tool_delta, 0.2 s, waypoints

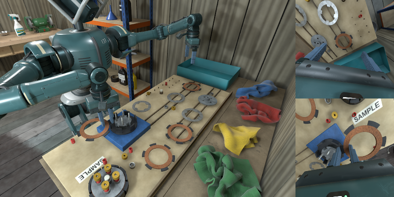R -166 433 482, 2 100 -1, -86 1 -50, 26. L 250 343 941, 1 100 -1, -8 1 100, 110. Base. Camera 567, -1 56 83, 100 1 0

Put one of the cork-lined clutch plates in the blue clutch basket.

R479448467502499482474 L499500500499500500500 B500500500
